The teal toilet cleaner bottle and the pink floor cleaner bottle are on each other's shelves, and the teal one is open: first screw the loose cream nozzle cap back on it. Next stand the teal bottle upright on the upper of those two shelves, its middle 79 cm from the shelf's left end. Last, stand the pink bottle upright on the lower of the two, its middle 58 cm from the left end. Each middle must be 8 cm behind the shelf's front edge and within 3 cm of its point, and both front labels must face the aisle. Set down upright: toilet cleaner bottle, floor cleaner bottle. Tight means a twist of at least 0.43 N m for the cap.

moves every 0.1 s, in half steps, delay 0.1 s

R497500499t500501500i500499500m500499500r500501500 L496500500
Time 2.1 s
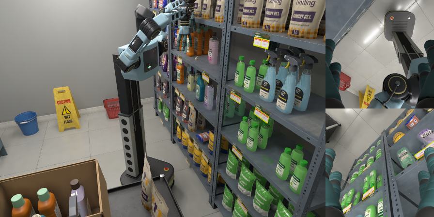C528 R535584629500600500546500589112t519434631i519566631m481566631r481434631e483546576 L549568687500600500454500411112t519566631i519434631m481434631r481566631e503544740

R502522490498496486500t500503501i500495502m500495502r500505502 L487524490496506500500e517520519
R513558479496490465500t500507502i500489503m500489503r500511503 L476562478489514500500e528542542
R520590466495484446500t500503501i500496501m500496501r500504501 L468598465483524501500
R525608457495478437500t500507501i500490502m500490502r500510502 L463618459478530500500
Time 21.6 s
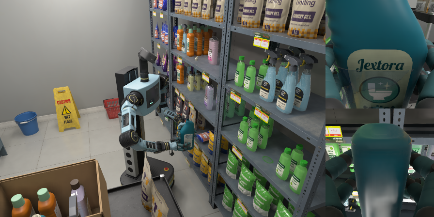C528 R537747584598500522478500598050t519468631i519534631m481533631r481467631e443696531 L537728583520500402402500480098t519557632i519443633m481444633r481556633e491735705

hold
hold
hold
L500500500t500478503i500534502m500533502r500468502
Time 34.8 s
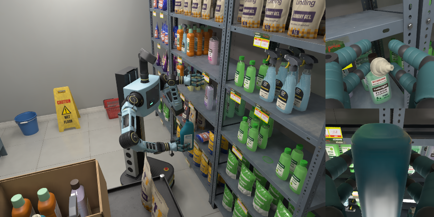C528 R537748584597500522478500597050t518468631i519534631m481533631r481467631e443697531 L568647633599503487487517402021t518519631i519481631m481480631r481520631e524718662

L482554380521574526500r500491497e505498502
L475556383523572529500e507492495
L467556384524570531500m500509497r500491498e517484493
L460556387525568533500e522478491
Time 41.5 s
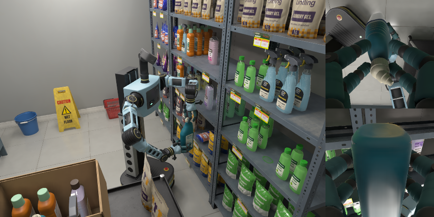C528 R536748584582500557443499582050t519468631i519534631m481533631r481468631e448689528 L541697585499600500528501404021t518519631i519481631m481481631r481520631e551660660

L499502503
hold
hold
Lm500513496
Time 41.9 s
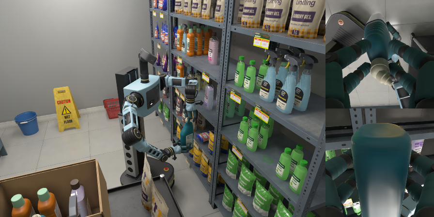C528 R537748584582500557443500582050t519468631i519534631m481533631r481468631e449689528 L542697585500600500522500403021t518519631i519481631m481481631r481520631e551660659

Lt500509500i500491500m500504497r500495497
Lm500502497r500496497
Lm500501498r500498497
Li500497500m500500499r500499498
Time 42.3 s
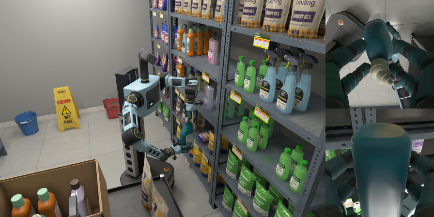C528 R537748584582500557443500582050t519468631i519534631m481533631r481468631e449689528 L542698585500600500522500403036t518526631i519474631m481480629r481520630e551660659

Lm500499500r500500499
Lm500498500r500501500
L493500505500476500500m500497501r500502501
L486500508500434500500m500496501r500503501
R497496503500502500500 L482500508499396498500m500495501r500505501
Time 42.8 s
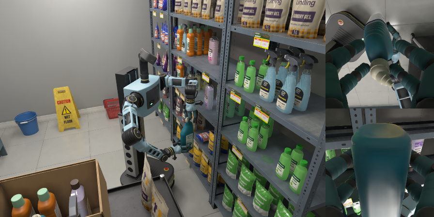C528 R537748584582500557443500582050t519468631i519534631m481533631r481467631e449689528 L541698585500600500525500403039t518528631i519473631m481478629r481522629e551660659

R497496503500506500500 L479498507499372498500m500496501r500505501e499500498
R498496505500512500500 L481498501500364500500m500497501r500504501e496496495
R498496505499516498500 L482500494498360501500e493496488
R498496505499516498500 L488500492498360501500t500490500i500504500m500504500r500496500e492494492
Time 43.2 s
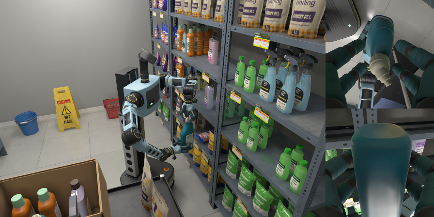C528 R537748584584500555445499584050t519468631i519534631m481533631r481467631e448690528 L538698586500600500578500437039t518528631i519473631m481473631r481527630e551660659

R499496503500516500500 L492500497500360500500m500504500r500491500
R497496503500516500500 L496498500500360500500t500495500i500504500m500504500r500496500
R500494504500518500500 L497498503500360500500t500497500i500504500m500504500r500496500
R498496505500518500500 L499498503498358501500t500499500i500504500m500504500r500497500
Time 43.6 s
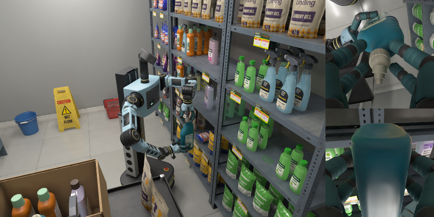C528 R537748584588500547453500588050t519468631i519534631m481533631r481467631e445692529 L537698584500600500599500512027t518519631i519476631m481476631r481521631e550660658

R498496505500518500500 L499498503498358501500i500504500m500504500
R497496503500516500500 L499498503498358501500t500498500e501494502
R497494503500516500500 L498500505500360500500t500491497i500511496m500511496r500489496
R497496503500516500500 L498498505500360500500t500497499i500504499m500504499r500496499
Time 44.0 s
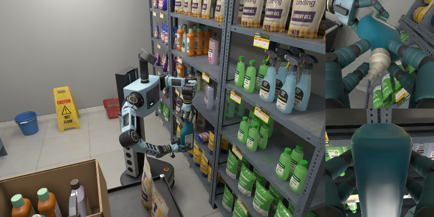C528 R537748584593500537463500593050t519468631i519534631m481533631r481467631e444694530 L537698584500600500561500580021t518518631i519481631m481480631r481519631e550660658

R498498505500516500500 L500498504500360500500t500503501i500499501m500500501r500501501
R500496504499518498500 L499498503499360498500i500496502m500496502
R498496505500518500500 L499500503499360498500e499496503
R497496503498514501500 L497498503497358499500t500501500
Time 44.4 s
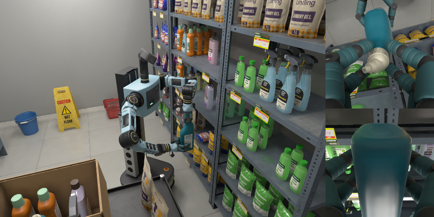C528 R537748584596500528471500596050t519468631i519534631m481533631r481467631e443696531 L537698585500600500486500599018t518517631i519483630m481483630r481516630e550659658

L497498503498358501500
L500498504498358501500
L500498504500360500500
L500498504500360500500e500494500
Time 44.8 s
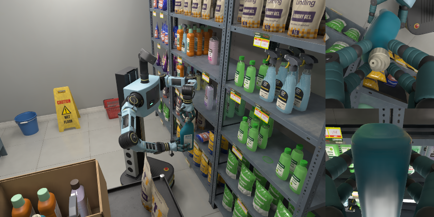C528 R536748584597500523477500597050t519468631i519534631m481533631r481467631e442697531 L537698584500600500419500559020t518518631i519482631m481482631r481517631e550659659

L497498503500360500500
L497498503499360498500
R500496504 L497500503499360498500
L499498503499358498500e498492501
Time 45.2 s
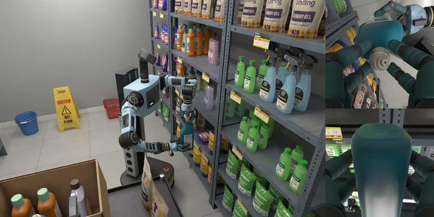C528 R536748584597500523477500597050t519468631i519534631m481533631r481467631e443697531 L537698584500600500401500483020t518518631i519482631m481482631r481517631e550658659

L499498503498358501500
L499498503498382501500
L497498503500426500500
hold
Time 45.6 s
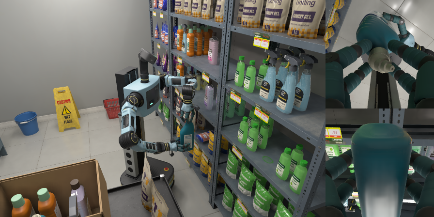C528 R537748585597500523477500597050t519468631i519534631m481533631r481467631e443697531 L537698584500600500441500419020t518518631i519482631m481482631r481517631e550657659

L497498503500488500500
hold
hold
hold
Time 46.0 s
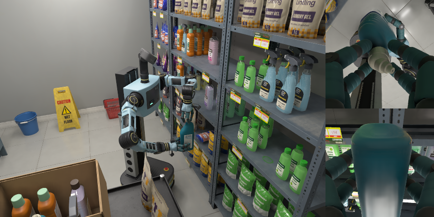C528 R537748584597500523477500597050t519468631i519534631m481533631r481467631e443697531 L537698584500600500454500411020t518518631i519482631m481482631r481517631e550657659

L500498504t500499500m500501500
L500498506t500495498i500508497m500508497r500492497
Lt500496500i500504500m500504500r500496500
Lt500496501i500503501m500503501r500496501
Li500502501m500502501r500498501
Lt500496501i500503501m500503501r500496501
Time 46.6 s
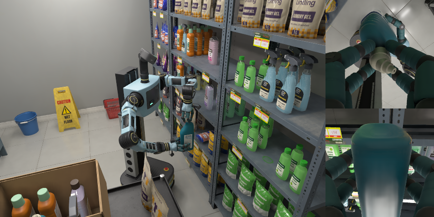C528 R537748585597500523477500597050t519468631i519534631m481533631r481467631e443697531 L537698585500600500454500411011t518514631i519486630m481486630r481513630e550657659

Lt500494500i500504500m500504500r500495500
Lt500494499i500505500m500504500r500495500
Lt500499499i500503500m500505500r500495500
Li500500499m500505500r500499500
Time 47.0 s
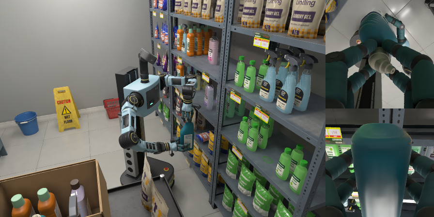C528 R537748585597500523477500597050t519468631i519534631m481533631r481468631e443697531 L537698585500600500454500411005t519510632i519489631m481489631r481509631e550657659

Li500500499m500506499
Lt500491496i500513495m500511495r500487494
Lt500482491i500526486m500523486r500474485
Lt500478488i500532481m500529480r500468479
R498496501502496499500 L499498503499508498500r500470480
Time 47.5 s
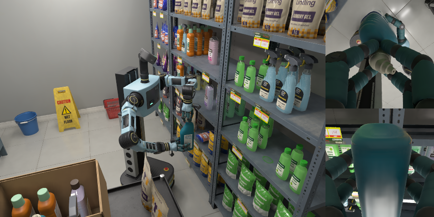C528 R537748585597500523477500597050t519468631i519534631m481533631r481467631e443697531 L537698585500600500454500411000t519506630i519493630m481494630r481506631e550657659

R498496501500490500500 L499496503499522498500i500527482m500524483r500474482
R500496500500488500500 L499496503499560498500i500526482m500525483r500473481
R500496500500486500500 L499498503500600500500i500527482m500525483r500472480
R500498500500484500500 L499498503500630500500t499484491i500528481m500525483r500471479e499502498
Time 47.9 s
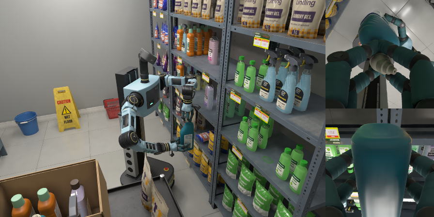C528 R537747584596500526474500596050t519468631i519534631m481533631r481467631e443696531 L537698585500600500444500417000t520503628i519495629m481498628r481504630e550657659

R500498500500484500500 L497498503500642500500t499482489i500530478m500527480r500468476
R500496500499484498500 L498498505500646500500
R500496500497484499500 L498498505500648500500r500467475
R504496490493486499500 L500498504500648500500
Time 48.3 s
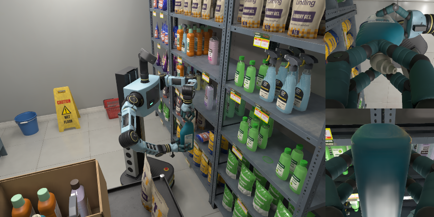C528 R537748584594500535465500594050t519468631i519534631m481533631r481468631e443694530 L537698585500600500402500479000t520503628i519495630m481499628r481505631e550658659

R508496477485486495500 L499498503500648500500i500531477e498502496
R514494462477486492500 L499498503500648500500
R518490449470484491500 L497498503500646500500
R523486441463484489500 L498498505500636500500
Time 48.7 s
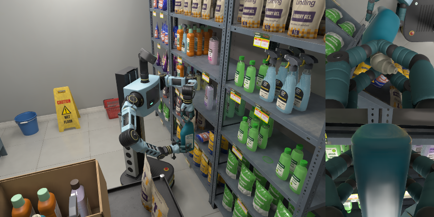C528 R538747581591500542458507590050t519468631i519534631m481533631r481468631e444692529 L537699585500600500419500558000t520502628i519495630m481499628r481505631e550659659

R523480436460486488500 L498498505502624499500e498498501
R524476438461486490500 L500498504502608499500
R520474444464488491500 L499498503502594499500r500466474
R515478459474490494500 L497496503500578500500
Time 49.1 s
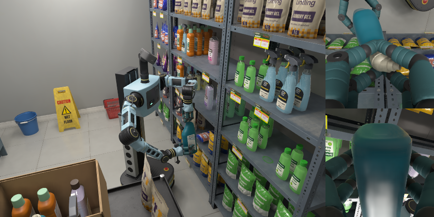C528 R541745571587505550451529582050t519468631i519534631m481533631r481468631e445686527 L537699585500600500478500597000t520501627i519494630m481501627r481506631e550659659

R511484474481494495500 L497498503500566500500t498485491m500523482
R507488486 L495498504501558502500
L495498504501550502500i500534475
R503494501 L493496505502538504500
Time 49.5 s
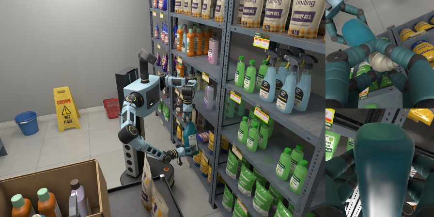C528 R543743565585509552449540576050t519469630i519535631m481534631r481468631e444683526 L538699585502600500516500599000t521499627i519492631m481502626r481507631e550660659

Lr500464473
Rt500523494 Li500536474
L493498503501510508500
hold
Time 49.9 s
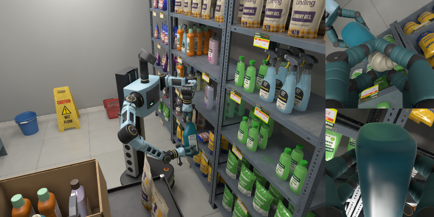C528 R543743565586509551450541577050t519470630i519536631m481535632r481469630e444683526 L538699585504600499528500596000t522499627i519492631m481502626r481507631e550659659

hold
L492498506501484508500t498490494i500531479m500518487r500469479
L492498506501458508500t498509502i500508494m500495500r500493494
L492494508501440508500t498533505i500477500m500467505r500524500e498500496
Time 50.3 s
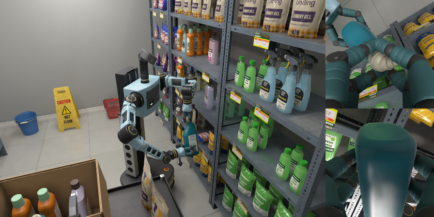C528 R543743565586509551450541577050t519470630i519536631m481535632r481469630e444683526 L538699584504600499522500597000t522500627i519492631m481502626r481507631e550660659

L494490507501436508500t498539504i500467500m500460506r500533501e498494501
L494480511500448506500t497540502i500465500m500455505r500541500
Ri501457483m501459484r501537486 L495472513500462504500t498521499i500473498m500458500r500523499
L493456520t499507499i500490499m500483499r500510499e502472510
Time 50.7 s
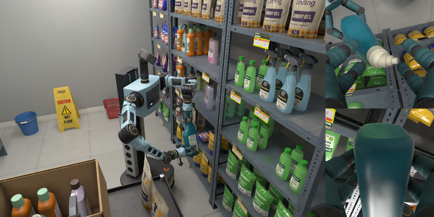C528 R544743565585509552449541575050t519469630i519535631m481535631r481469630e445683526 L537697585501600500490500599063t519541631i519462631m481465632r481539632e550659659

R497496508502502499500 L490442524i500498500m500497500r500501500e500454515
R492498518510508502500 L491434521t500498500e495442513
R486502534519516503500 L488436514499500503500t500501500i500500501m500502500r500501500e489444505
R482504544526520505500 L459464491501510517500i500499500e480472482
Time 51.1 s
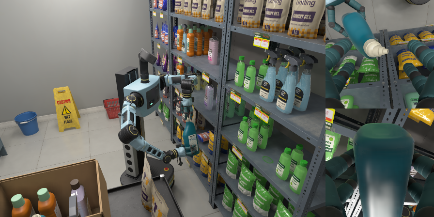C528 R543743566586508551451539578050t519469630i519535631m481535631r481469630e444683526 L536688588500600500484500599072t519544631i519456631m481455631r481543631e550652661

R479508550530522505500 L426498472503522533500t500504500i500497500m500498500r500504500
R480508552530524505500 L400526457504528546500t500503500
R480508552530524505500 L388538455501530556500t500504500i500496500m500496500r500505500
R480506552531524507500 L383544462499524565500r500503500
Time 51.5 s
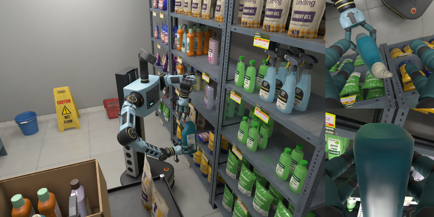C528 R541745573592503540461524589050t519469630i519535631m481535631r481469630e442688528 L524688583482598503495496600077t519547631i519454631m481454631r481547631e547651657

R480506552531524507500 L381546474496516573500t500504500i500496500m500495500r500504500
R480506552531524507500 L387548493492502581500
R481508549528522506500i501458484m501458483r501537486 L400550515490486586500t500504500i500495500m500495500r500505500e534626540
R487504536521516504500 L429546547485466584500
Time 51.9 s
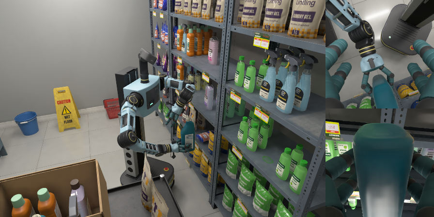C528 R538747581596500527473507596050t519469630i519535631m481534631r481469631e441694530 L504695579445583504504498600085t519551631i519450631m481449631r481550631e544664651

L460542577480450578500t500504500i500495500m500496500r500505500
Ri501458484m501459484r501537486 L495538602476434566500r500503500
L520538617473424555500t500504500i500496500m500496500r500504500
L540538622471418540500
